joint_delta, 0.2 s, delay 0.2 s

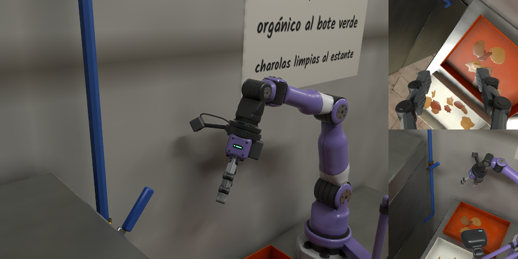R joints -20 7 72 -8 80 54, 340 138 312, 33 15 -93, -39 -88 -28, 53. Camera 543 747 653, -22 -92 -31, -97 23 1

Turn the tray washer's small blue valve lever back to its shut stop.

R512570391484317766500
